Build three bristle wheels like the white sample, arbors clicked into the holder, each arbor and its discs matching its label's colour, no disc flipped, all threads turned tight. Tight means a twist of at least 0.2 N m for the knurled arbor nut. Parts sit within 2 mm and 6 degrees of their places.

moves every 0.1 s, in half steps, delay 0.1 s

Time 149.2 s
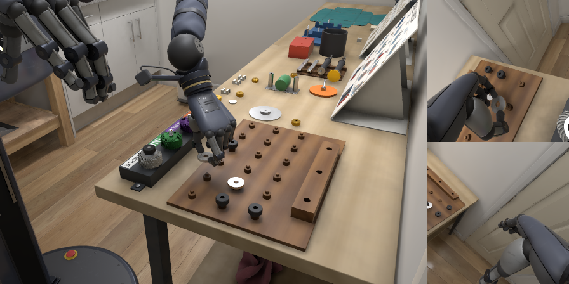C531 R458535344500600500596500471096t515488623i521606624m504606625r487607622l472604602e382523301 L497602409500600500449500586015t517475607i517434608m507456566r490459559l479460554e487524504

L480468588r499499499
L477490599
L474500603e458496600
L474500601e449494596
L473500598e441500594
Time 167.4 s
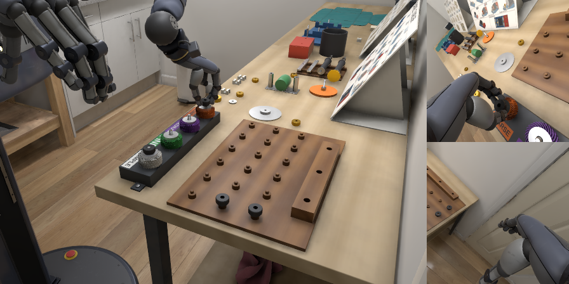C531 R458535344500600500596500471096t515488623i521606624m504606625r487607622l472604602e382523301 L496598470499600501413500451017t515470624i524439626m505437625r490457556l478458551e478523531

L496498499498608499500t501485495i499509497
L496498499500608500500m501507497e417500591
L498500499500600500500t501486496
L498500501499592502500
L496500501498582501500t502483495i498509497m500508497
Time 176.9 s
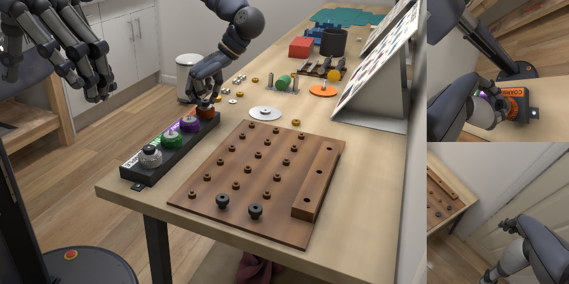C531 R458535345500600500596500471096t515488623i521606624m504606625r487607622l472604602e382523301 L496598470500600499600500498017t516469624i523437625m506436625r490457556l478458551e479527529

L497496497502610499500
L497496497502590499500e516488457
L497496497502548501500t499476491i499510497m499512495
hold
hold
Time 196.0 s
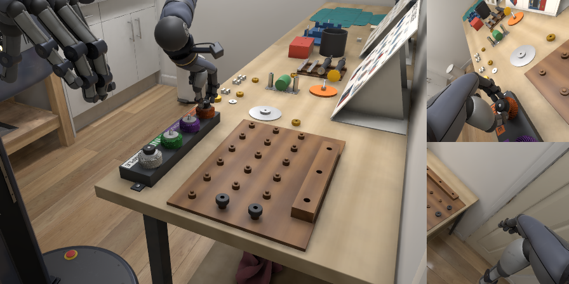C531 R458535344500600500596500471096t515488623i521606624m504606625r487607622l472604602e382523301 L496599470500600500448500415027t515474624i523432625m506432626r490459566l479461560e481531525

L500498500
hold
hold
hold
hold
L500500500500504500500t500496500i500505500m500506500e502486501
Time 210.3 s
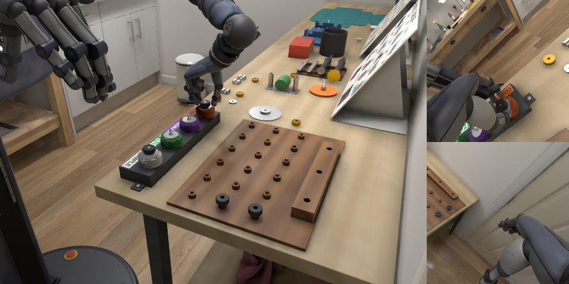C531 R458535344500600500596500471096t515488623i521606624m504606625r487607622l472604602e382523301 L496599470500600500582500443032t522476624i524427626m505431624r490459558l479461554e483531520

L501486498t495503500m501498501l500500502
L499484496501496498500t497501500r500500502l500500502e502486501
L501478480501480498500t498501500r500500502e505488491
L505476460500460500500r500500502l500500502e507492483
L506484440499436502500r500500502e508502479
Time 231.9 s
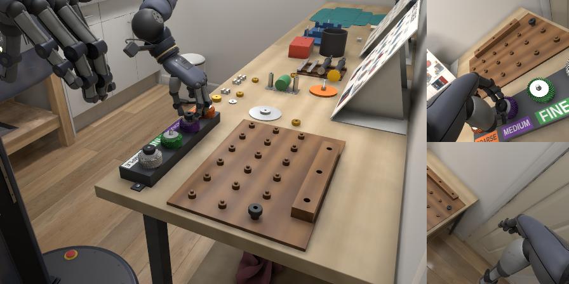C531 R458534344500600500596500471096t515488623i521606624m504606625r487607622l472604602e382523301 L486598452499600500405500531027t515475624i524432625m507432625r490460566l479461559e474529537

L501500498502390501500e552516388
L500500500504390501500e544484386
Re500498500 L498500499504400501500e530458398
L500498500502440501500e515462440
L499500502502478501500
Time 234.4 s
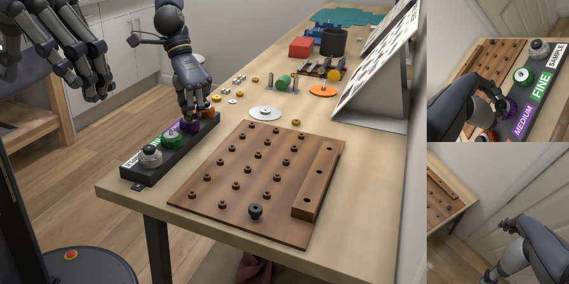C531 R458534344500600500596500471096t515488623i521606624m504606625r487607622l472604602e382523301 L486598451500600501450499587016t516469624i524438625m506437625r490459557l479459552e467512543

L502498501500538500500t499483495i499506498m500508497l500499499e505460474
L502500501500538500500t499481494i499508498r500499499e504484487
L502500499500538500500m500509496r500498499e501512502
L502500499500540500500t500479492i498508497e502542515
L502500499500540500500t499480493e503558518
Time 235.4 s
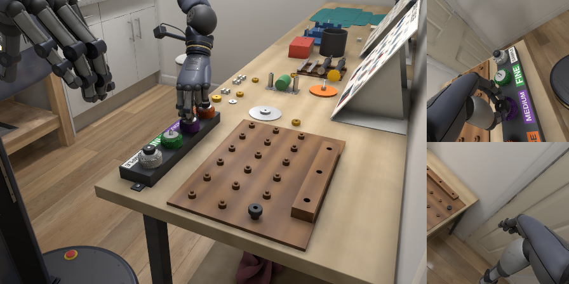C531 R458534344500600500596500471096t515488623i521606624m504606625r487607622l472604602e382523301 L486598452500600500527500596017t515469624i524438625m506437625r490457556l478458551e470521542

L501498498499608502500m500512495e550516423
L501498496500608500500
L499498496500610500500t499476490
L499498498502610501500e540502407
L499498498502610501500
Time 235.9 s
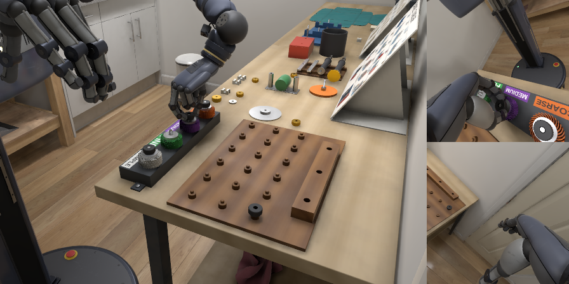C531 R458534344500600500596500471096t515488623i521606624m504606625r487607622l472604602e382523301 L487598452500600499595500532017t515469624i524438625m507437625r490457556l478458551e481527524

L499498498502610499500e523480415
L499498498502610499500t500475491
L499496498502608499500t500473490e512484435
L499496498502604501500e507478444
L496498499502570501500
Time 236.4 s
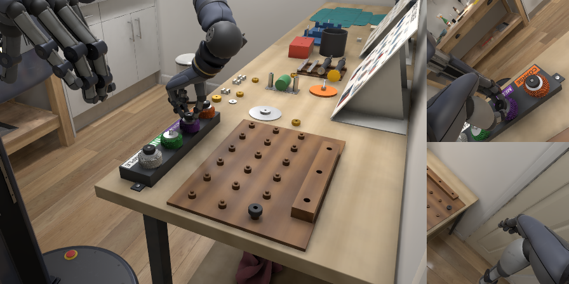C531 R458534344500600500596500471096t515488623i521606624m504606625r487607622l472604602e382523301 L487598451500600499578500438017t515469624i524438625m507436625r490457556l478458551e487524504

L496496499502528499500t500476491
hold
Lt500478492i498510497m499511495
Lt499482494i499508498m499509496
L498498499500496500500t500493498i500503499m500504499
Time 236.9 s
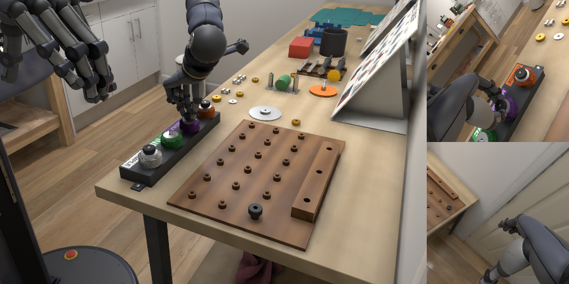C531 R458535344500600500596500471096t515488623i521606624m504606625r487607622l472604602e382523301 L487598451500600500556500417017t515469624i524438625m507436625r490457556l478458551e487521499

L498500499500486500500t500501500i500499500m501499500
L496500499501452498500t500502500i499498500m501498500
L498500499501414498500t500503500i499497500m500497500e496512538
L499500502500396500500i499498500m500497500
L499500502500392500500m500498500e485508570
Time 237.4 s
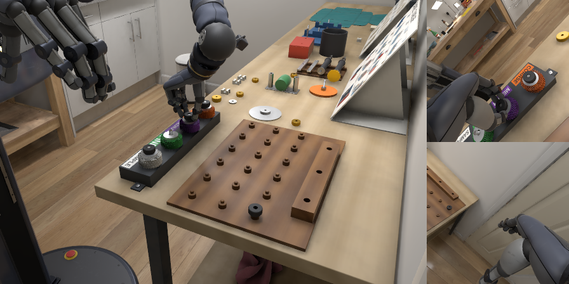C531 R458535344500600500596500471096t515488623i521606624m504606625r487607622l472604602e382523301 L486598451500600500581500441023t515472624i524435625m507434625r490457556l478458551e487523504

L499500502500392500500t500501500i500499500
L499498502500392500500t500502500r500501502l500501501e472502586
L499498502500392500500t500501500
L499500502500392500500l500500503e459494590
L499500502498392499500m499500500r500500502l500501503
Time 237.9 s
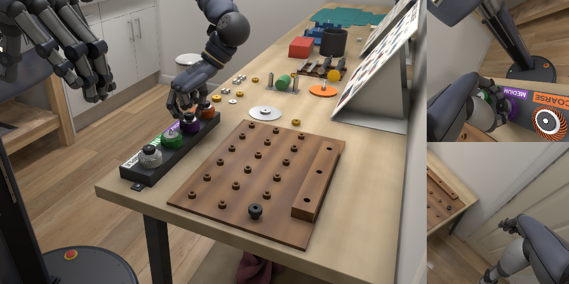C531 R458534344500600500596500471096t515488623i521606624m504606625r487607622l472604602e382523301 L487598451500600501593499536026t514474624i524433625m507432625r490458557l478459552e481525524

L500500500498392499500i500499500r500502506e452488578
L498500499498400499500l501502504
L498500501501410498500r500500504
L498500501501420498500r500500502l501501503e472466527
L500498500500432500500r500500502
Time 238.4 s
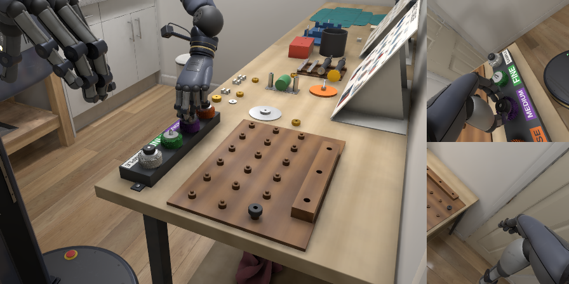C531 R458535344500600500596500471096t515488623i521606624m504606625r487607622l472604602e382523301 L487598452500600501525499597027t514474624i524432625m506432625r490460563l478461557e470521542

L501498498498440499500l500500502e487482511
L498500499500444500500r500500501e487510517
L498502499499442502500r500500501e489532518
L500500500500436500500
L502498501501432498500
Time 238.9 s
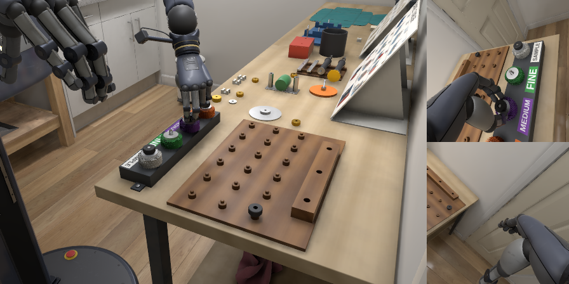C531 R458535344500600500596500471096t515488623i521606624m504606625r487607622l472604602e382523301 L486598451499600501469499595027t514474624i524432625m506432625r490460566l478461559e466520547

L502498499501428498500
L502500499500416500500
L502500499498404499500
L502500499499396498500e560522419
L501500498501392498500
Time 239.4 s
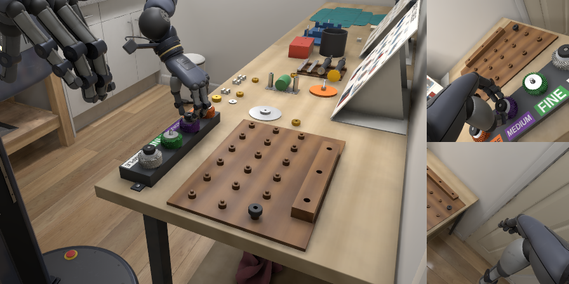C531 R458534344500600500596500471096t515488623i521606624m504606625r487607622l472604602e382523301 L486598451499600500414499550027t514474624i524432625m506432625r490460566l478461560e470528542

L501500498502390501500e562522387
L500500500502390501500e552518388
L498500499502392501500e543490389
Re498502499 L498500499502398501500e533462397
L500498500504434501500e518464436
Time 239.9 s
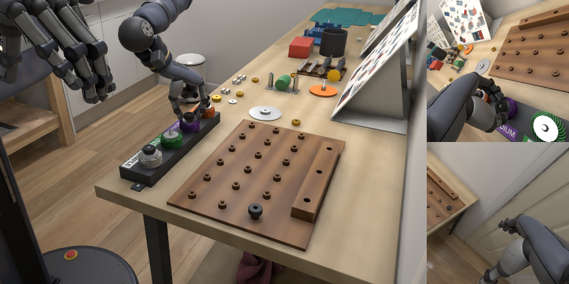C531 R458535344500600500596500471096t515488623i521606624m504606625r487607622l472604602e382523301 L486598451500600499411499455027t514474624i524432625m506432625r490460566l478461560e484531515

hold
hold
hold
hold
L501500498500504500500t501497500i500503500m500504500
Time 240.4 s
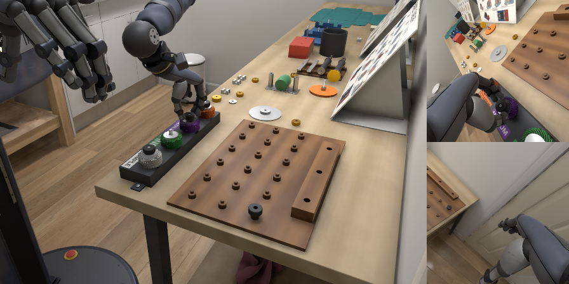C531 R458534344500600500596500471096t515488623i521606624m504606625r487607622l472604602e382523301 L486598451500600500427500431027t514474624i524432625m506432625r490460566l478461560e486527507

L501500498500508500500t501496500i500504500m500505500
L499500502500514500500i500504500m500505500
L499500502500526500500t500499500i500504500m501500500
L499502502500558500500t500489497i499504499m500505498r500500499l501499499e490478537
L500502500500588500500t501477492i499509497m499511495r500500497l501500497
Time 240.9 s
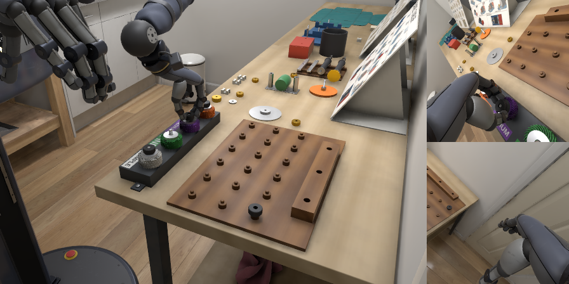C531 R458535344500600500596500471096t515488623i521606624m504606625r487607622l472604602e382523301 L487598451500600500420500440021t516472624i524436625m506436626r490460566l478461560e486526509

L499500502500604500500t502471489i498512496m499514494l501500497
L499500502500608500500t502469487i498513495m499514493r500500497e455478602
L501500502500608500500r500500497l501500497
L501500502500608500500r500500497e438482605
L501498502498604499500t500471488r500500497l500500498
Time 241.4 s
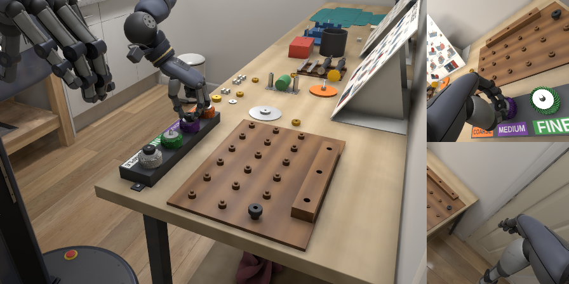C531 R458534344500600500596500471096t515488623i521606624m504606625r487607622l472604602e382523301 L486598451500600501403499526016t518469624i523438625m505437624r490460562l479461556e477520531

L501500502498600501500t499472488r500500497l500500498e452468555
L504500501498580501500
L504498501498556499500t498473488m501513494r500499498l500499498
L502498501500542500500
L502500501500540500500t498474489r499499499l500499499
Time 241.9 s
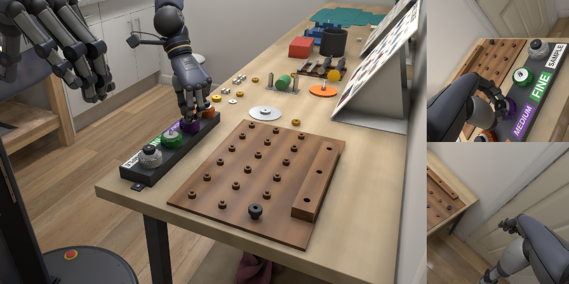C531 R458535344500600500596500471096t515488623i521606624m504606625r487607622l472604602e382523301 L486598451500600500451500587016t518468623i523438625m505437624r491460558l479461552e467512543

L504498501500540500500e504460476
L504498501500538500500r499499499l500499499e504482487
L504498499500538500500e503514503
L504498499498538499500
L504498499498540501500t498473489i498512496r500498499l500499500e500558521
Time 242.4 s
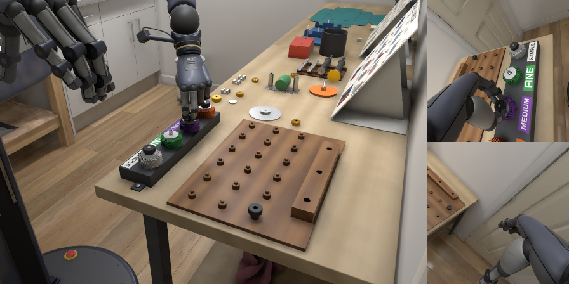C531 R458534344500600500596500471096t515488623i521606624m504606625r487607622l472604602e382523301 L486598451500600501485499599016t516469623i523438625m506437624r490458557l478459551e468507540

L504498499499540502500e502560517
L503498497500542500500e507556506
L503498497500564500500e517558492
L504498499500590500500
L503498497499604502500
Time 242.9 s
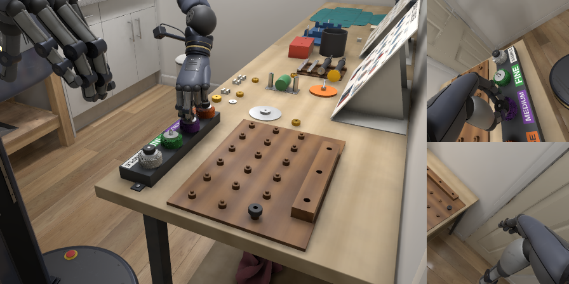C531 R458534345500600500596500471096t515488623i521606624m504606625r487607622l472604602e382523301 L486598452500600501527499596017t516469623i523438625m506437624r490457556l478458551e470521542

L503498497499608502500e549518426
L503498497499610502500
L502498494500610500500t499474490i499511496m499513495e546504407
L500498494500608500500
L499498496500608500500e530492413
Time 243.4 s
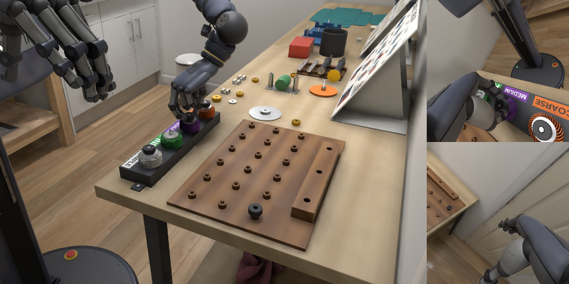C531 R458534345500600500596500471096t515488623i521606624m504606625r487607622l472604602e382523301 L487598452500600500595500531017t515469623i524438625m506436625r490457556l478458551e481527524

L499498496502608501500e524480411
L497496495502608501500t499475490i498509497
L497496495502610501500e513484429
L497498497502604501500t498476491
L495496496502568499500t498477491
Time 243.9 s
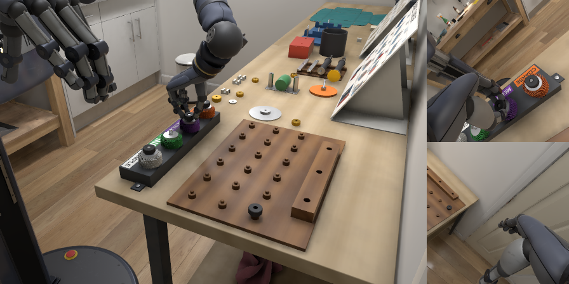C531 R458535344500600500596500471096t515488623i521606624m504606625r487607622l472604602e382523301 L487599452500600499578500437016t515469623i524438625m506436625r490457556l478458551e487523504

L495496496502528499500m500513495
hold
hold
L494498498500494500500t499482494i498507498m500510496
L494498498500482500500t499493498i499503499m500504499
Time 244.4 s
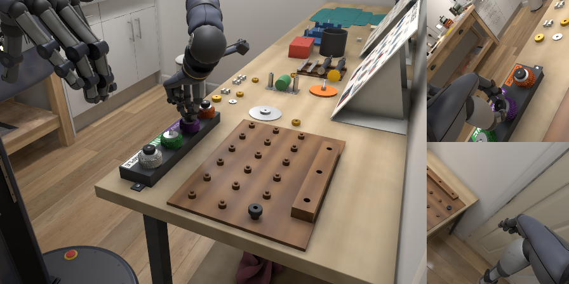C531 R458535344500600500596500471096t515488623i521606624m504606625r487607622l472604602e382523301 L487599451500600500555500417017t515469623i524438625m506436625r490457556l478458551e487522499

L496498499500446500500t500501500i500499500m500499500e498506522
L496500499500412500500t500502500i500498500m500498500
L496500499500394500500t500502500i500497500m499497500e491512554
L498500499500390500500t500502500
L500498500500390500500e478502579
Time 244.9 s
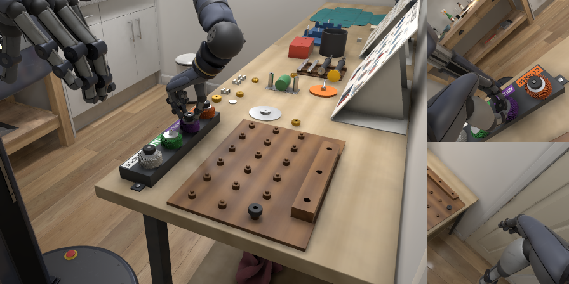C531 R458535344500600500596500471096t515488623i521606624m504606625r487607622l472604602e381522301 L486599451500600500591500459023t515472624i524435625m506434625r490457556l478458551e486524507

L499500502500390500500
L499498502500390500500e465498588
L499498502498390499500t500501500i500499500m501500500r500500503l500500502
L499498502498390499500l500500503e450490590
L499500502500392500500r500500503
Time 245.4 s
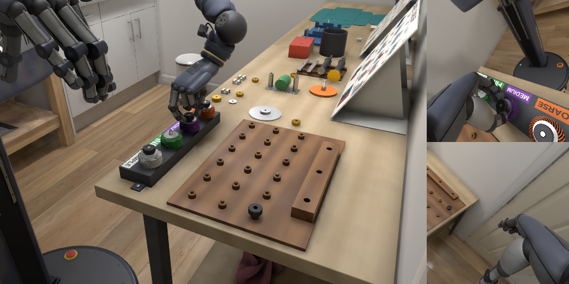C531 R458535344500600500596500471096t515488623i521606624m504606625r487607622l472604602e382523301 L487598451500600501583500556025t515474624i524434625m506432626r490457557l478458551e479525529

L498500501500402500500i500499500r500503504l501502504
L498500499498412499500r500501503l500501503e462472548
L500500500498420499500l501503504
L500498500500432500500r500500502l501501503
L498498499500442500500r500500502e486486513
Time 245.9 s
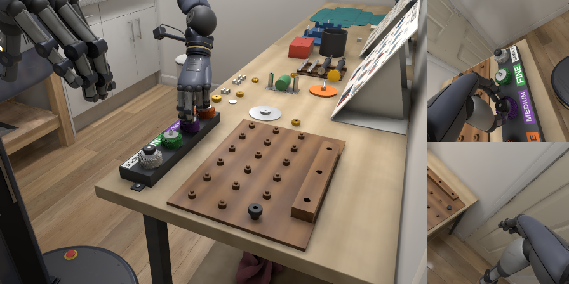C531 R458534344500600500596500471096t515488623i521606624m504606625r487607622l472604602e382523301 L487599451500600500510500599026t515474624i524433625m506432626r490458562l478460557e468519544

L499500498500444500500r500500502e486514519
L498502499500440500500r500500502l500500501e489534518
L501500502500436500500
L504498501501432498500r500501501
L502500499501426498500
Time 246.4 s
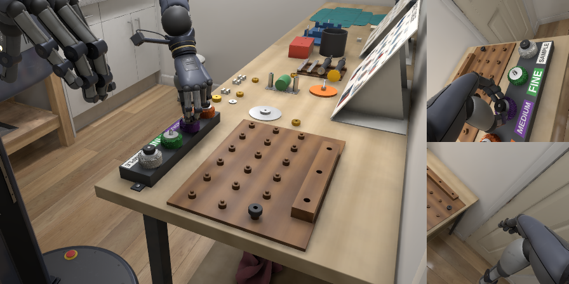C531 R458534344500600500596500471096t515488623i521606624m504606625r487607622l472604602e382523301 L486599451499600500457499590026t515474624i524433625m506432626r490458565l479461559e465522548

L501498496500414500500r500501501
L502498499500404500500
L502500499501396498500e562520418
L501500498501392498500
L501500498501390498500e561522390
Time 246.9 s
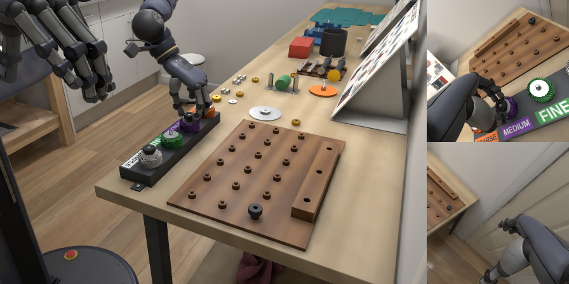C531 R458535344500600500596500471096t515488623i521606624m504606625r487607622l472604602e382523301 L486598451499600500405499531027t515474624i524433625m506432626r490460566l478461560e474529537

L500500500502390501500e550518387
L498500499502390501500e543488389
Re502502501 L498500499502402501500e530462400
L500498500504440501500e516464442
hold
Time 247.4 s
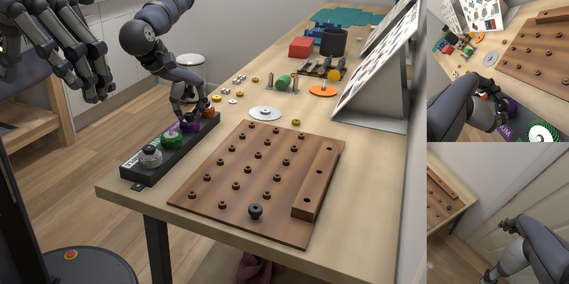C531 R458535344500600500596500471096t515488623i521606624m504606625r487607622l472604602e382523301 L486598451501600499421500439027t515474624i524432625m506432626r490460566l478461560e486529510

L499500502502496501500
hold
hold
L500502500500504500500t500496501i500504501m500506500e500488500
L500500500500508500500e499482502
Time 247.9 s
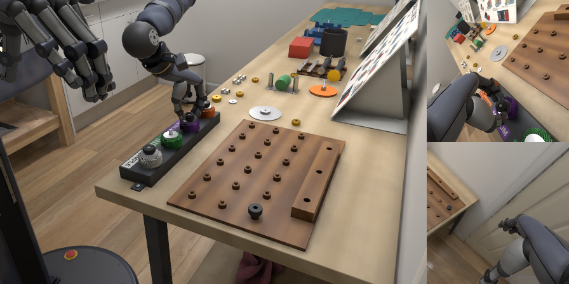C531 R458534344500600500596500471096t515488623i521606624m504606625r487607622l472604602e382523301 L486598451500600500427500431027t515474624i524432625m506432626r490460566l478461560e486527507

L500500500500516500500t500496500i500505500e499472504
L500500500499526502500t501495499i499503499m500503499
L500500500499556502500t502485495i498507497m499507496r500500497l501500498
L500500500500588500500t501481493i498508497m499510495
L499500502500604500500t501483494m500509496r500500497l501500497
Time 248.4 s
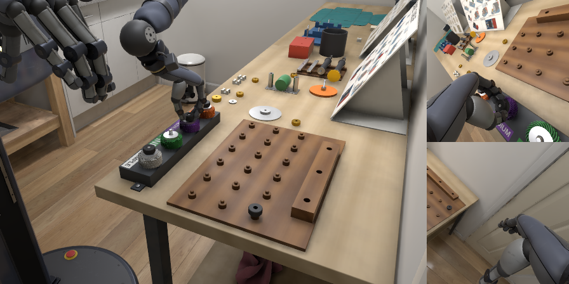C531 R458535344500600500596500471096t515488623i521606624m504606625r487607622l472604602e382523301 L487599451499600500413500451018t515471624i523437625m506437625r490460565l479461559e485522510

L499498502498608499500t501478492i499509497m500510496r500500497e454482608
L500498500498608499500t501474490i499512496m500512495r500500497l501500497
L500498500500606500500t502471488i498513495m500514494r500500497e440486598
L502498501500604500500t502469487i498514495m500515493r500500497l500500498e443478580
L500500500499600502500t502471488l500500498
